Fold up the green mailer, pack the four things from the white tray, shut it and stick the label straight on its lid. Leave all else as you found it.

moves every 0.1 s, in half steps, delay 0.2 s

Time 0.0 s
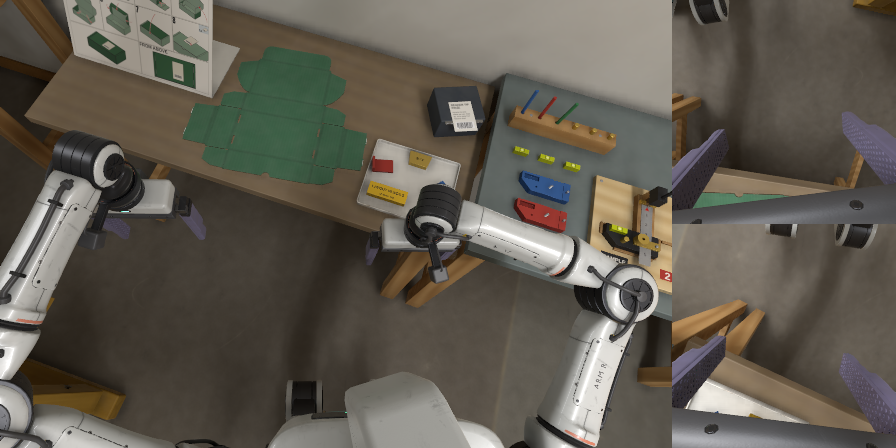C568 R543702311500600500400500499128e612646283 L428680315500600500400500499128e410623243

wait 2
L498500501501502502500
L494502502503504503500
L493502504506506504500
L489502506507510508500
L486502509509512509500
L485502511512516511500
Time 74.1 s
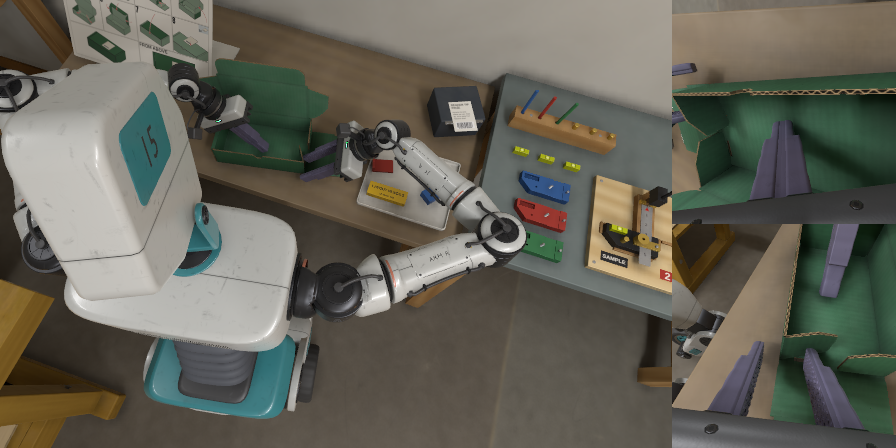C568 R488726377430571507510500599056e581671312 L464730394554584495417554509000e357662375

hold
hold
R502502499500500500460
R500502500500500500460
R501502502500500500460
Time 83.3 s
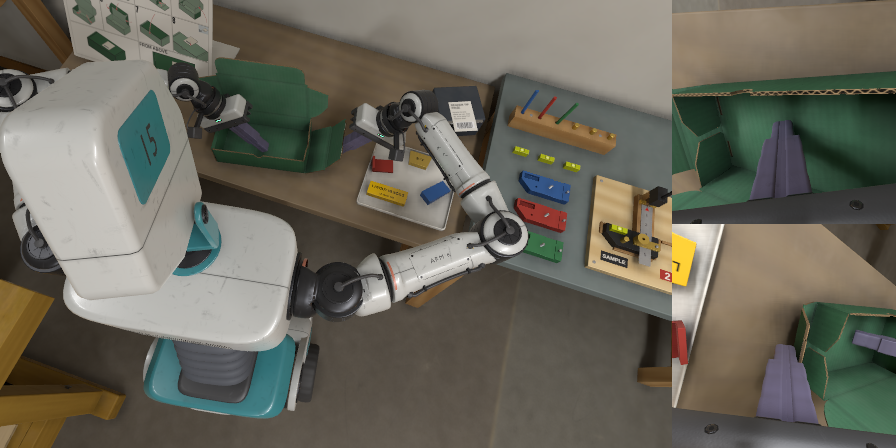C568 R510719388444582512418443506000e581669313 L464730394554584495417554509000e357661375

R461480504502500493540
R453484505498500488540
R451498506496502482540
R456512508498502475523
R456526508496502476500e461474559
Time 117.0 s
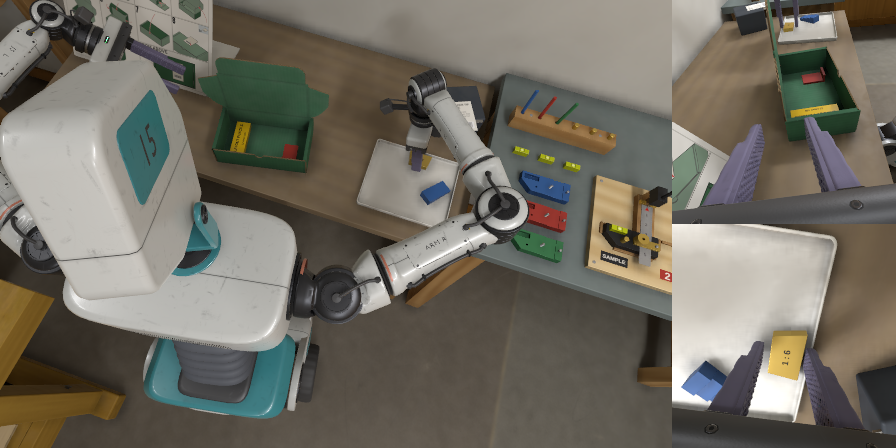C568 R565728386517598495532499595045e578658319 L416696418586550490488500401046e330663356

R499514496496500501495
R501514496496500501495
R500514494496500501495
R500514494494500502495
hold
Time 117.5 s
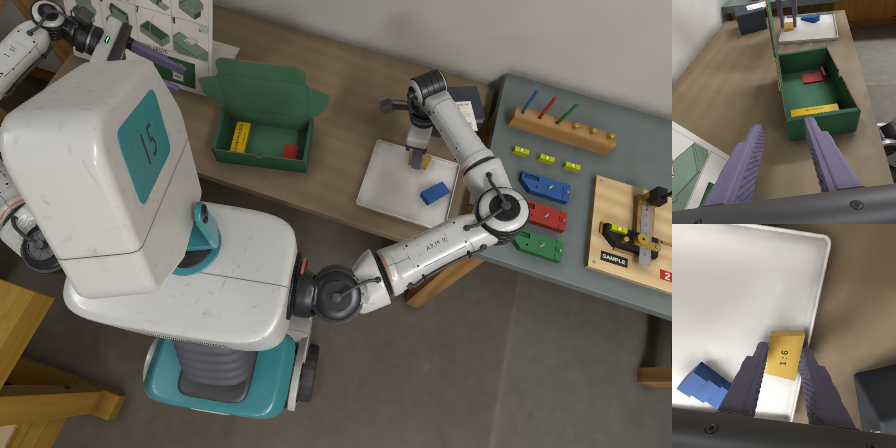C568 R565728387517599497532498595036e578658318 L416696418586550490488500401046e330663356

hold
hold
R500482494
R498448494
R492414501
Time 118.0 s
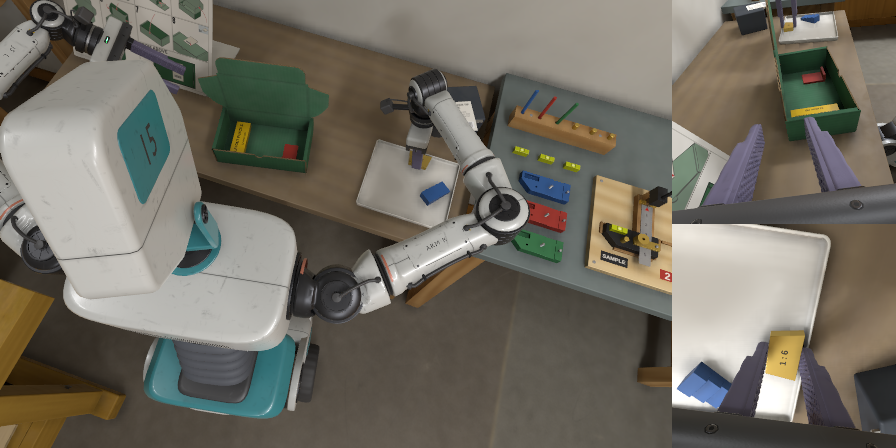C568 R565727386516599496532498595036e578658318 L416696418586550490488500401046e330663356

R483402499501498497500e489460504
R477424499501488497500
R470454497500474500500
R467476496498468501500
R465484497500466500500
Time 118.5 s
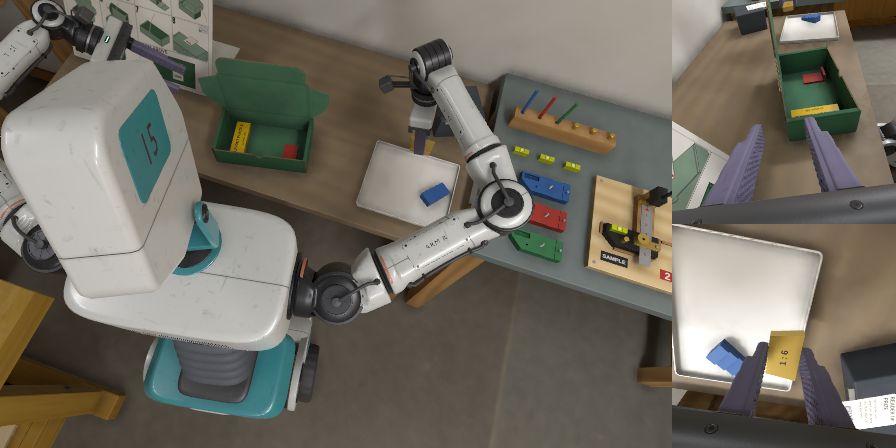C568 R560708386517598496526499597036e576651319 L416696418586550490488500401046e330663356

R459490497500464500500
R456492496500464500500
R454496496500464500500
R454496496498464501500
R454496496498464501500
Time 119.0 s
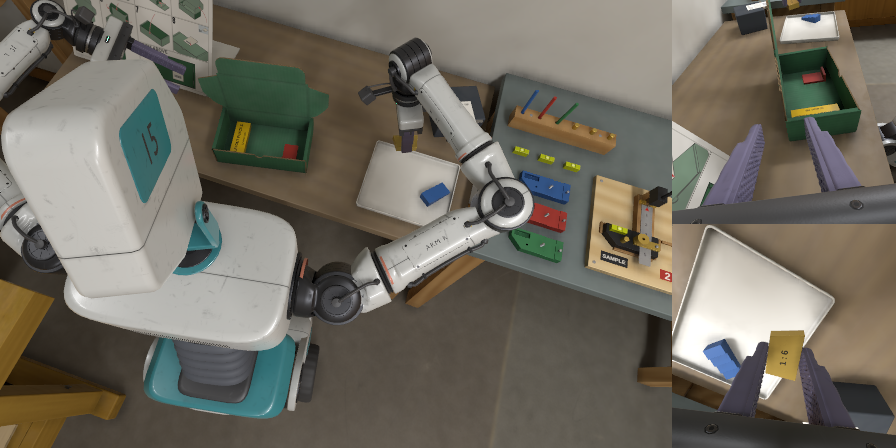C568 R550704385518598502492500600036e575649319 L416696418586550490488500401046e330663356

R453498497500464500500e494490506
R453498497501466502500e494490506
R454496496501466502500e494492506
R454498496500464500500
R453498497500464500500
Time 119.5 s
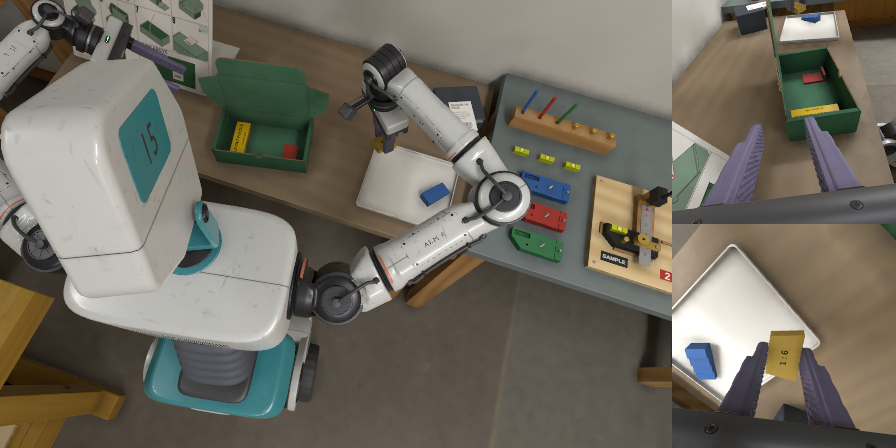C568 R537704384516599507458500591036e574647321 L416696418586550490488500401046e330663356

R453498497500464500500
R451500498500464500500
R449500498500464500500
R448500503498464501500
R442500509498464501500
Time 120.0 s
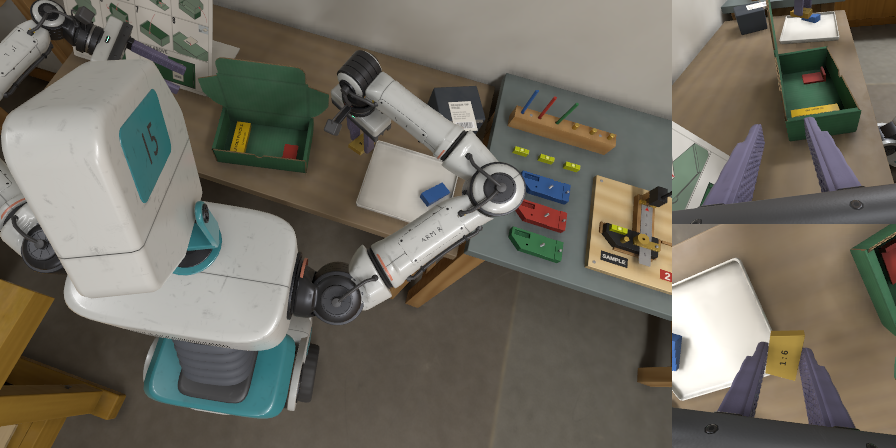C568 R523704383513598513429500571036e571646325 L416696418586550490488500401046e330663356

R433502514501466502500
R420504525501466502500e458488546
R409504537500468500500e443484557
R406506540502470499500e434490560
R405508542503470501500e432498556
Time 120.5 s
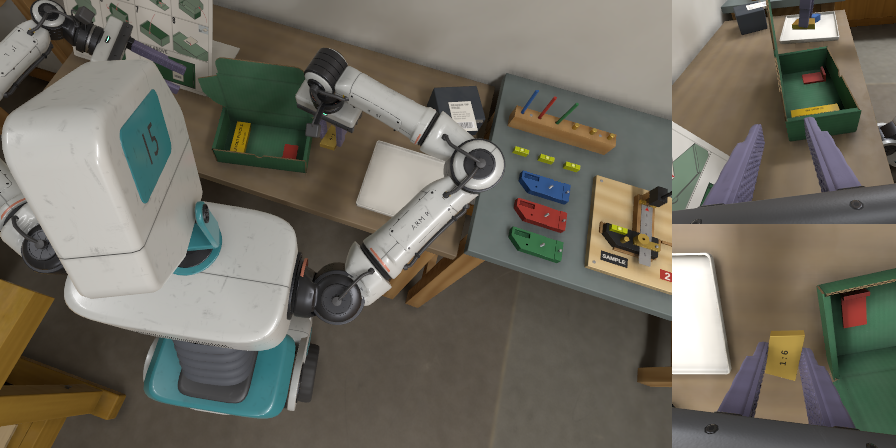C568 R504705388507599515410500543036e563645334 L416696418586550490488500401046e330663356

R405508544501470502500e429500553
R407510544501472502500
R422530537502478499500
R437550527502486499500
R465570516
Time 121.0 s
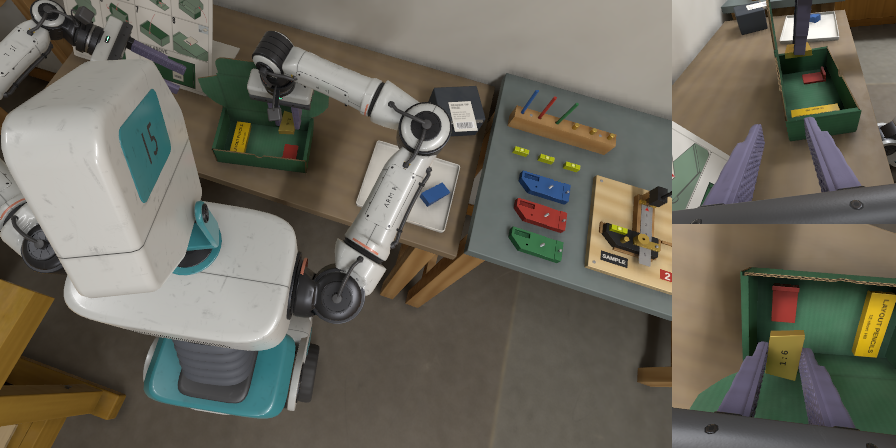C568 R478708399503599516401500517036e543644350 L416696418586550490488500401046e330663356

R487580506
R500568500501500502500
R502546499
R502520499
hold
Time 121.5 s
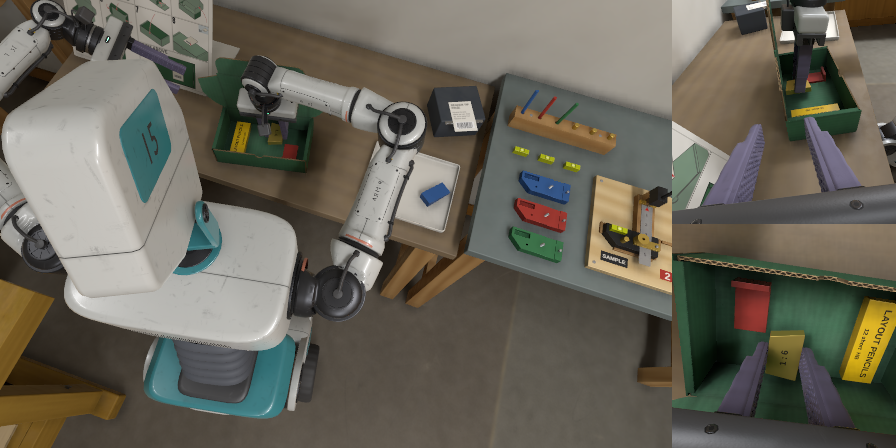C568 R471726402502599517401500512036e536652357 L416696418586550490488500401046e330663356

hold
R500502500502500499510
R500502500502500499505
hold
hold
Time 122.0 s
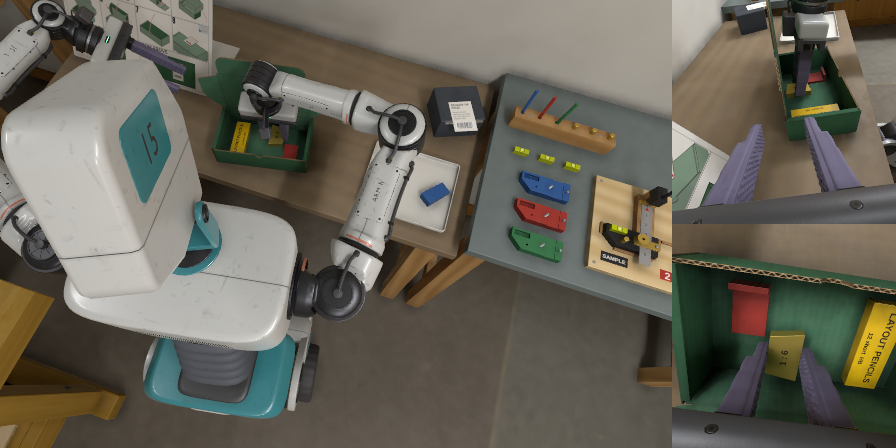C568 R471728402502598518401500512036e537654357 L416696418586550490488500401046e330663356

hold
hold
R501482496
R499454492
R501428485
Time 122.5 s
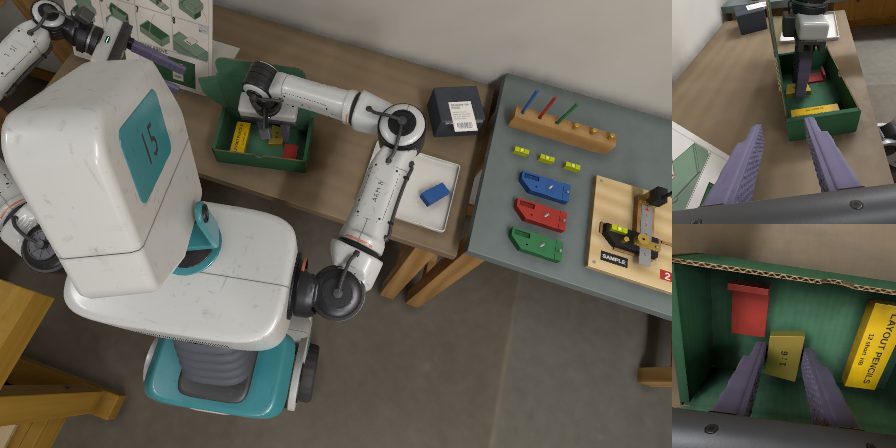C568 R471728402502598517401500512041e537654357 L416696418586550490488500401046e330663356

R504410480
R523418473496502501500e519456475
R557444468492508501500
R585470465488514502500
R595486464488514502500
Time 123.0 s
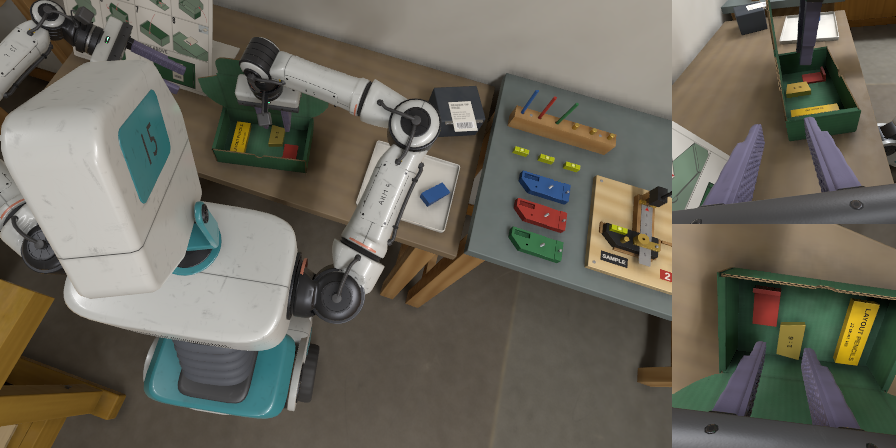C568 R475708396502599516401500514041e540644353 L416696418586550490488500401046e330663356

R598494465488514502500
R599496467488514502500
R599496467488514502509
R599496467488516502500e555508444
R597498470490520501500
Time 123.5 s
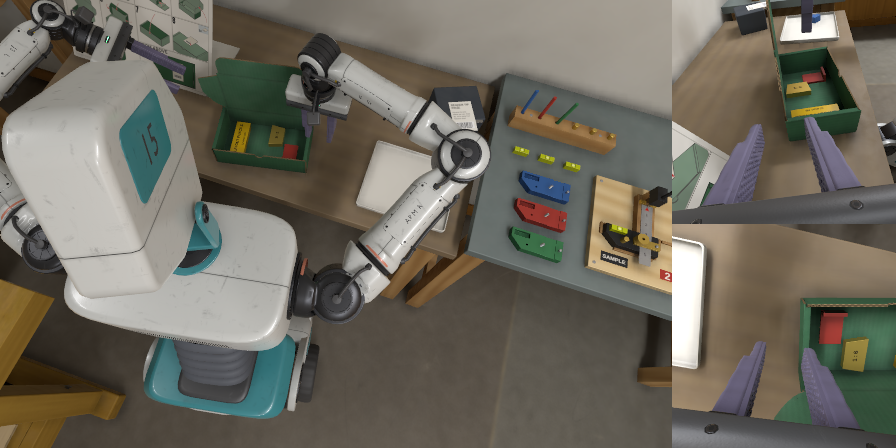C568 R502704387500600505404499527041e559646340 L416696418586550490488500401046e330663356

R597498470496524499500
R600498471497526499500
R601500473499528498500
R601502473499530498500
R601506473499530498500
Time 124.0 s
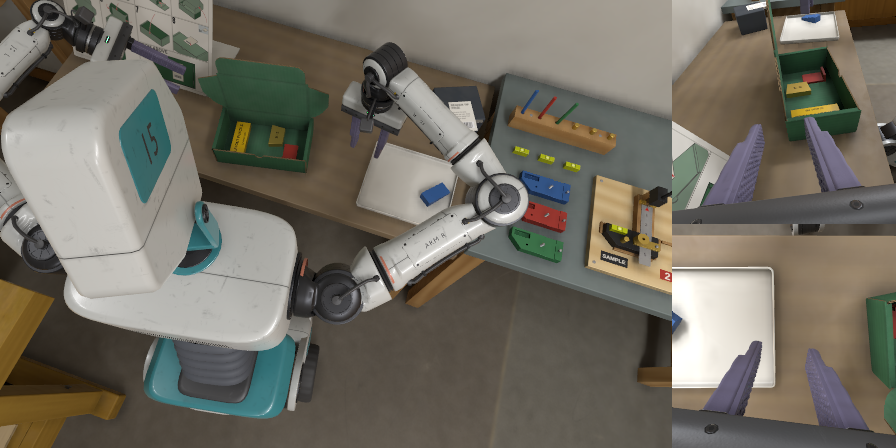C568 R529704378499600500412499547050e574651322 L416696418586550490488500401046e330663356

R599508473500530500500e525520437
R599512473499530498500e520518441
R599514475499530498500
R599518475499530498500
R591518476499528498500
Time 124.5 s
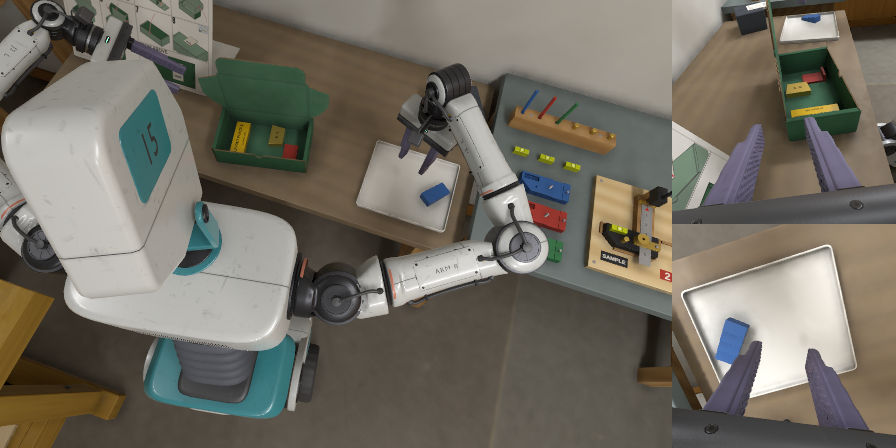C568 R557706371500600500429499571050e582657304 L416696418586550490488500401046e330663356

R577516478500524500500
R552510485500516500500
R523504494499508498500
hold
hold
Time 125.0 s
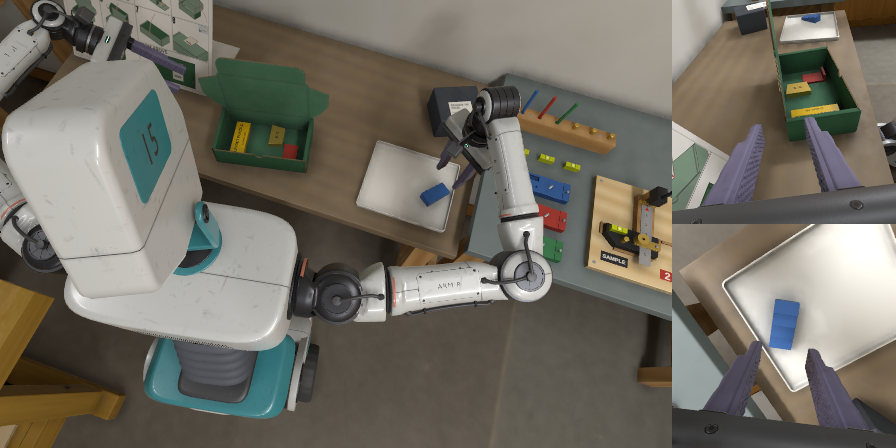C568 R577710365499600500446499584050e585663294 L416696418586550490488500401046e330663356

hold
R492520494500500500503
R481542487
R476556485
R478560484500502500500
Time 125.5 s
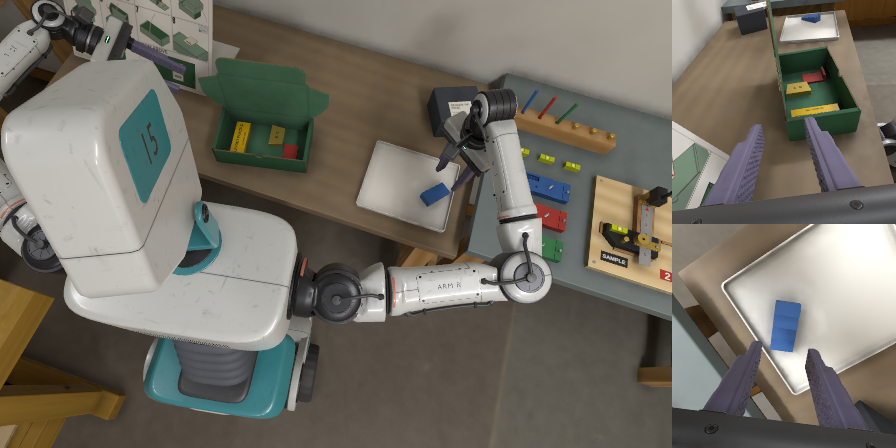C568 R576713365500600500447500585050e585664293 L416696418586550490488500401046e330663356

R485554488
R492544494
R497534499
R500526500
R500514500
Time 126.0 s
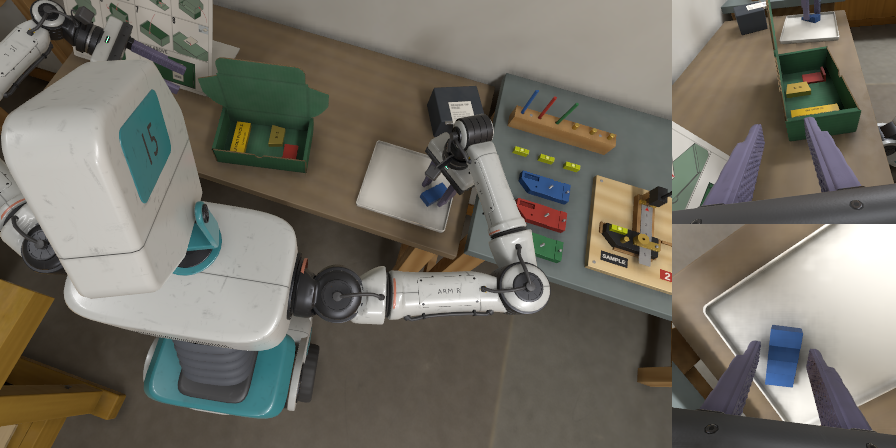C568 R572727362500600500447500585053e586668288 L416696418586550490488500401046e330663356

R500504500
hold
R500500500500500500495
hold
hold
R500500500500500500495
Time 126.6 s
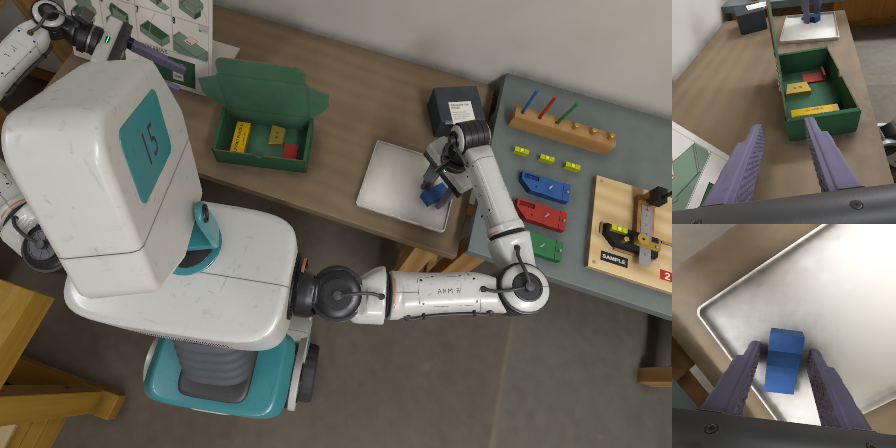C568 R572730362500600500447500585050e586668288 L416696418586550490488500401046e330663356

hold
R500500500500500500495
hold
R500500500500500500495
hold
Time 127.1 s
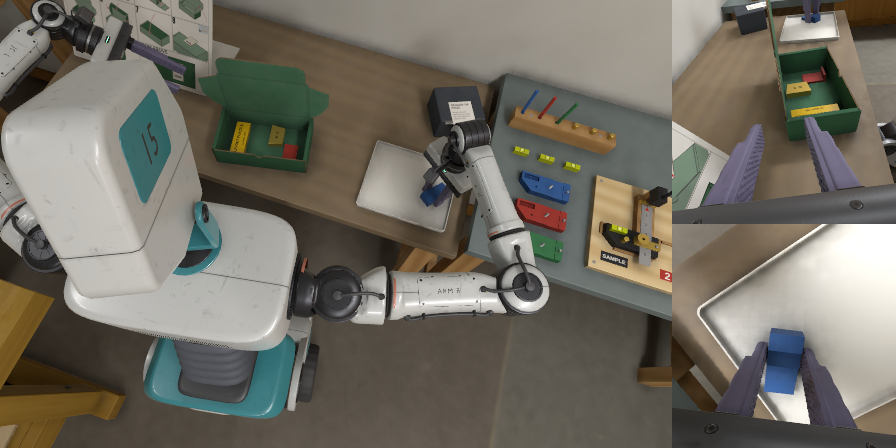C568 R572730362500600500447500585038e586668288 L416696418586550490488500401046e330663356

R500500500500500500495
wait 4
R500470500
R498438501
R494416502
R487408506500498500500e497474522
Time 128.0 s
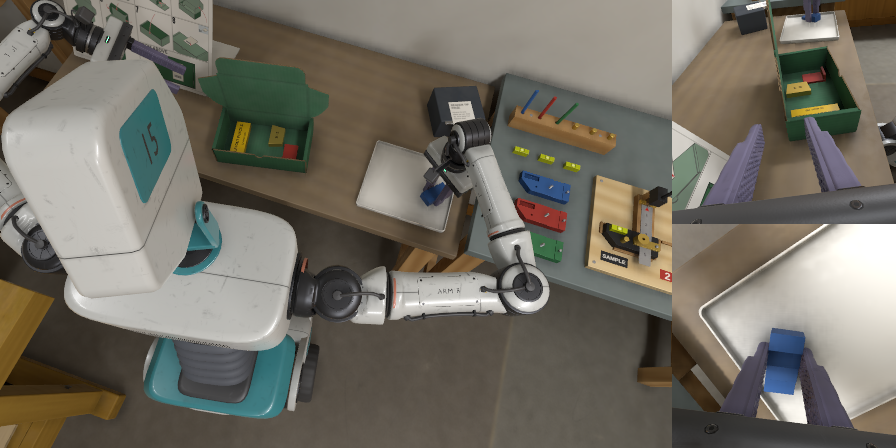C568 R572728362500600500447500585034e586668288 L416696418586550490488500401046e330663356

R466422513500488500500e496468531
R443444519500478500500
R425468527500472500500
R411484532500470500500
R406492534500468500500
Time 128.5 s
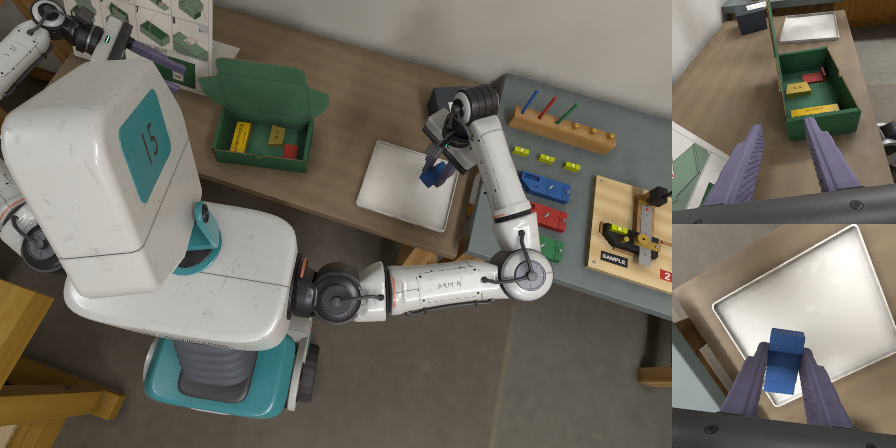C568 R565707364500600500440500580034e585661295 L416696418586550490488500401046e330663356

R404494534500468500500e477470565
R404496534501468502500e472468566
R406496534501468502500e469472565
R406498534501468502500
R404500534501470502500
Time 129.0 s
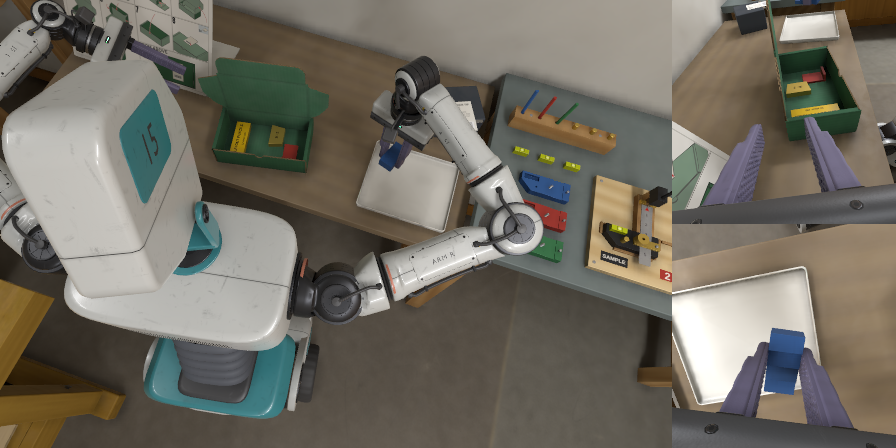C568 R539704374501600500419501558034e579653313 L416696418586550490488500401046e330663356

R403502530501474502500
R403502526500476500500
R403504524500480500500e444480561
R402506522501486502500
R403504520501488502500
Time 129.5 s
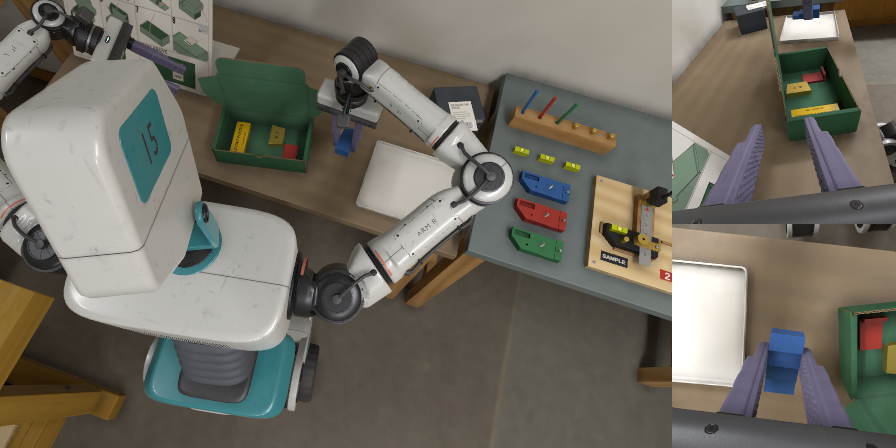C568 R512704382501600499406501534034e566648333 L416696418586550490488500401046e330663356

R401506518501488502500
R401506518503488501500
R403508518502488499500e424492544
R403508518500486500500e417494542
R405512517501486502500e422500537
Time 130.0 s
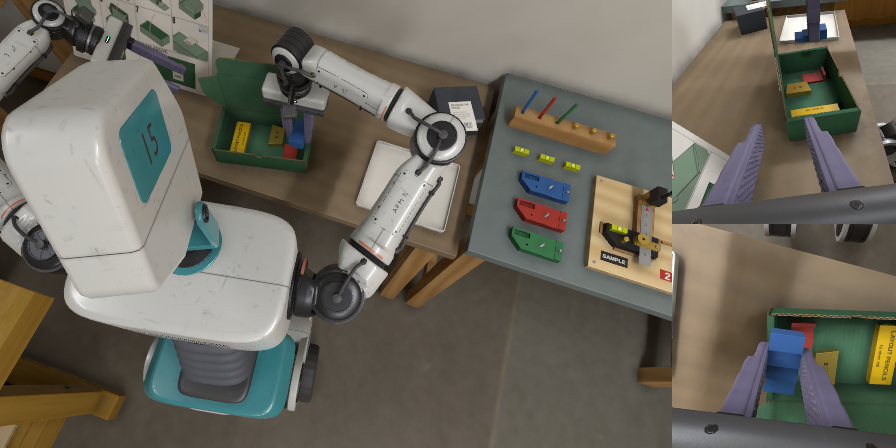C568 R484706388500600500402500521034e548645349 L416696418586550490488500401046e330663356

R421540516
R444568515503498501500
R472582510
R491580503
R500564500
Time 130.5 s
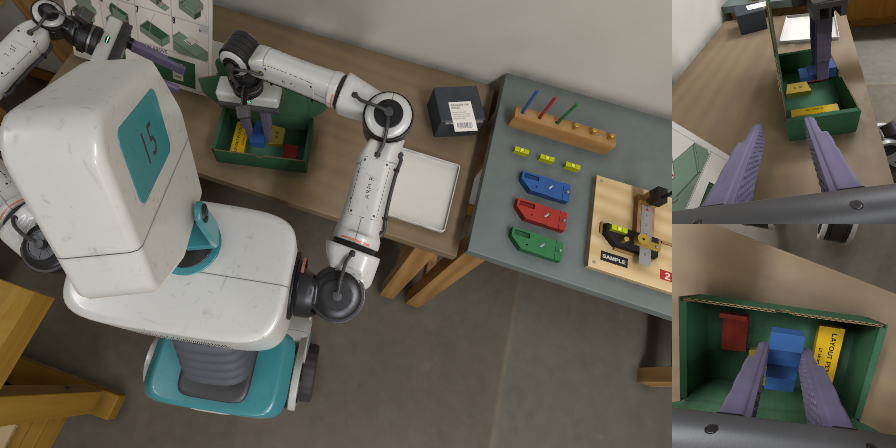C568 R461715392500600500401500513034e528648358 L416696418586550490488500401046e330663356

R502542499
R502520499
hold
hold
R501508502498498501510 L498500501499498498500
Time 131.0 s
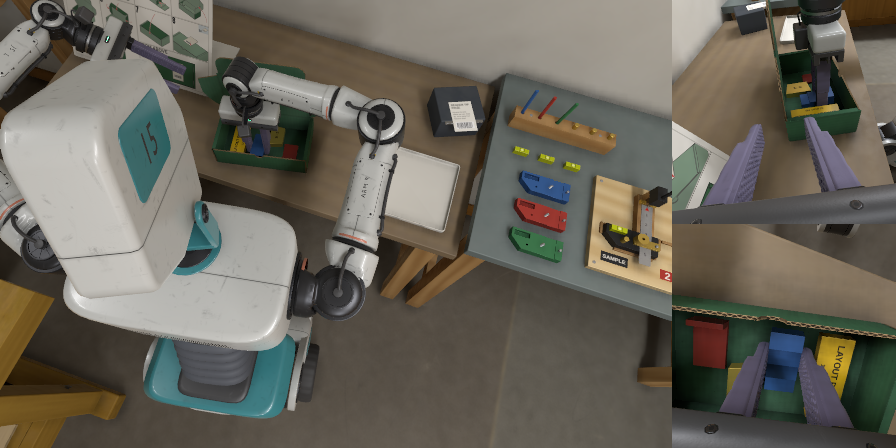C568 R460729393500600500401500513034e528655360 L416696418586550490488500401046e330663356

R499502504498496501506 L496500499
R499478509 L496500501500498500500
R502442512 L500500500
R506414511
R509408508500502500460e497452486
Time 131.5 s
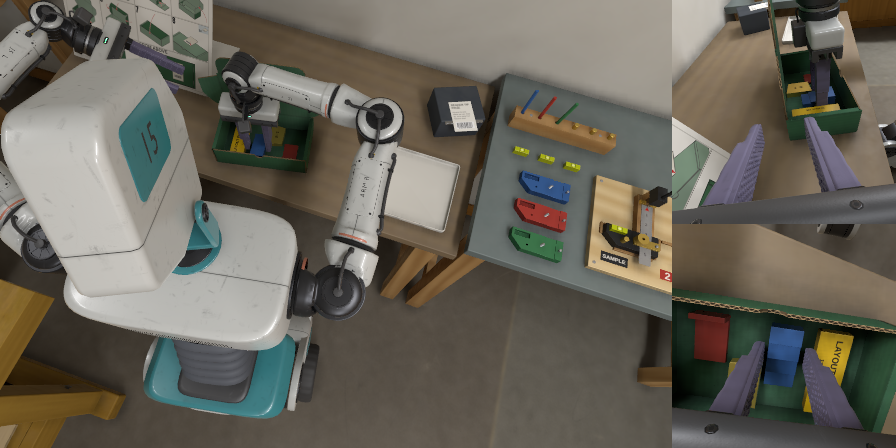C568 R460726394500600500401500511043e527655361 L416696418586550491489500401046e330663355

R513432500497512505500
R515460489493522511500
R520480483490528514500
R521486480490530514500
R520488478489530516500
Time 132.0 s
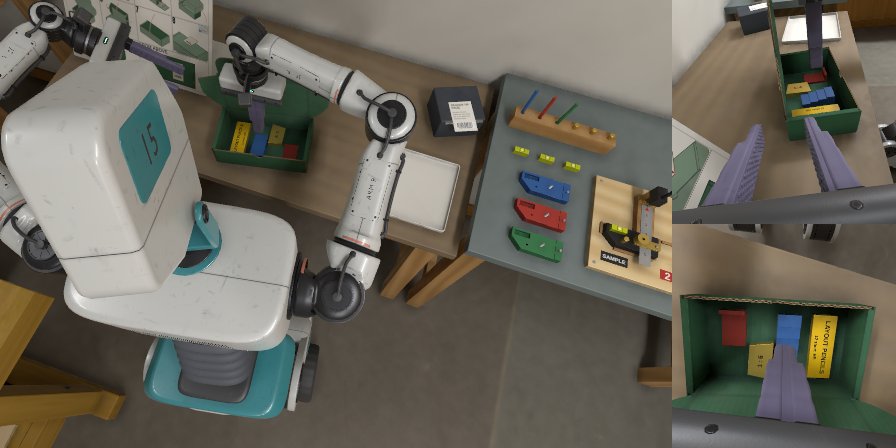C568 R463708394494600497403495522000e530646357 L416696418586550491489500401046e330664355

R522490478489530516500
R526492477490530514500
R526490477490530514500
R527490480489530516500
R530492484489530516500
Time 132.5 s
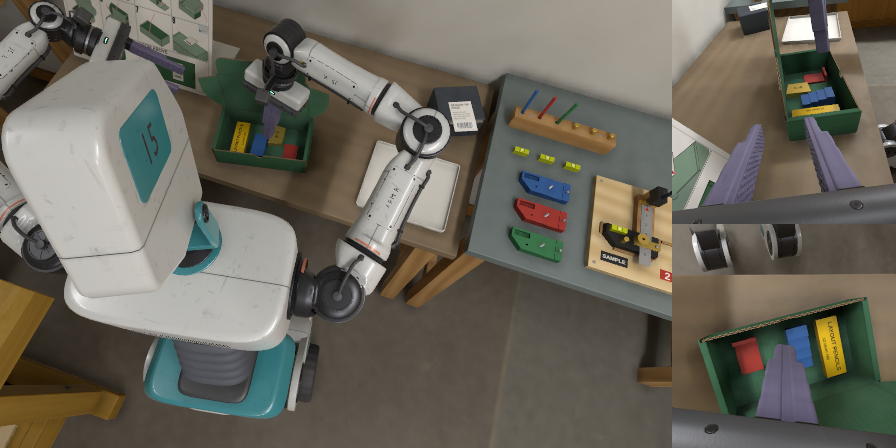C568 R469705388477597492415485551000e544649352 L416696418586550491489500401046e330664355

R533492485490530514500
R535492486490530514500
R541494490489530516500e554512453
R545496496489530516500
R550494498491530516500
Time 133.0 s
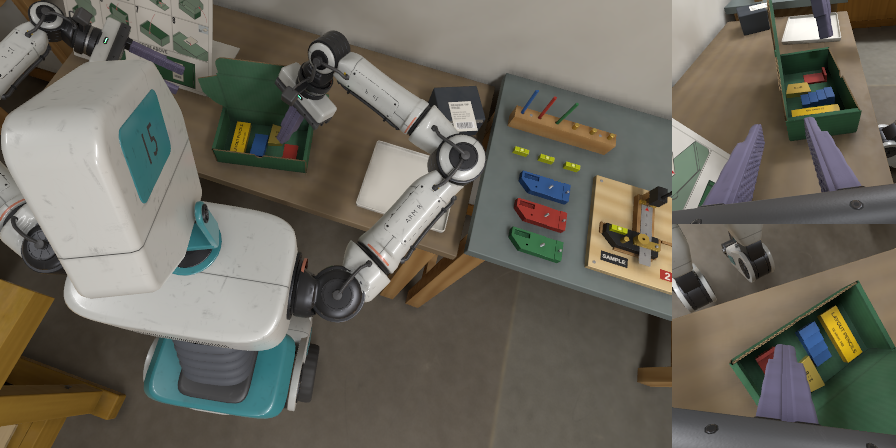C568 R478702383460591492437480575000e560653342 L416696418586550491489500401046e330664355

R554496503490530514500 L502502499
R556496504490530514500 L520508497
R557496506491530516500 L540516495e510494511
R555496507491530516500 L559518493
R551496508490530514500 L571514491
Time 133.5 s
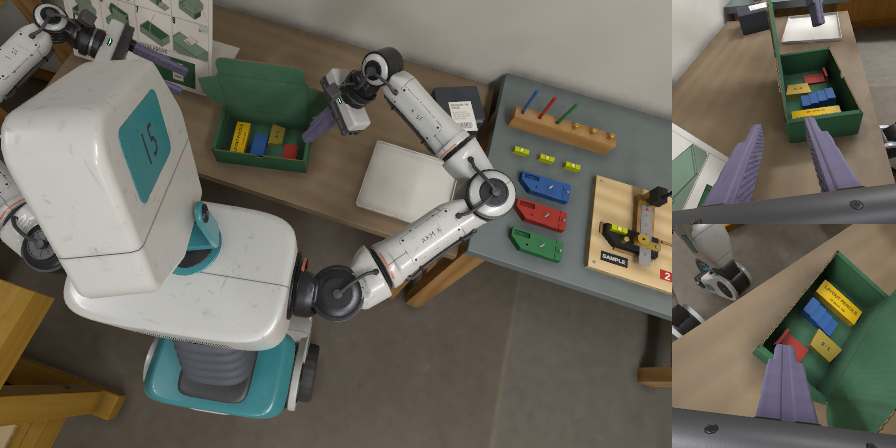C568 R493701384445584497465480591000e573658328 L419697418586550491489500401046e330664355

R546496512490530514500 L575514490
R542498520491530516500 L575512492
R540498537491530516500 L575512492
R537496553490530514500 L573512490
R528496571488530515500e492498520 L563512494e527494523
